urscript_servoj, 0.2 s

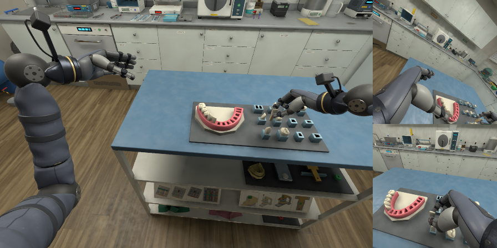R joints 104 68 -112 104 89 -31 53, 589 -254 135, 6 55 -83, 100 -7 2, 4, tips 15 33 124, 16 59 126, 7 45 62, -10 43 56, -22 42 51. L joints 36 22 11 116 58 -86 66, 567 210 290, 26 -90 -35, -96 -29 5, 96, tips 15 12 123, 21 -106 124, 4 -106 125, -13 -107 122, -28 -104 102. Torso joints 691. Camera 130 8 524, 69 7 -72, 10 -100 0
servoj([1.8111, 1.1829, -1.9472, 1.8080, 1.5453, -0.5384, 0.9211]) # right
rq_move(244) # right
set_thumb([0.015, 0.033, 0.124]) # right
set_index([0.016, 0.059, 0.126]) # right
set_middle([0.007, 0.045, 0.062]) # right
set_ring([-0.010, 0.043, 0.056]) # right
set_little([-0.022, 0.042, 0.051]) # right
servoj([0.6268, 0.3878, 0.1979, 2.0300, 1.0112, -1.5083, 1.1469]) # left
rq_move(0) # left
set_thumb([0.015, 0.012, 0.123]) # left
set_index([0.021, -0.106, 0.124]) # left
set_middle([0.004, -0.106, 0.125]) # left
set_ring([-0.013, -0.107, 0.122]) # left
set_little([-0.028, -0.104, 0.102]) # left
set_torso([0.691])

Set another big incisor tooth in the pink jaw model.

servoj([1.8029, 1.0811, -1.9418, 1.8831, 1.2394, -0.5593, 1.3182]) # right
rq_move(255) # right
set_thumb([0.016, 0.043, 0.121]) # right
set_index([0.017, 0.051, 0.123]) # right
set_middle([0.007, 0.045, 0.063]) # right
set_ring([-0.011, 0.043, 0.055]) # right
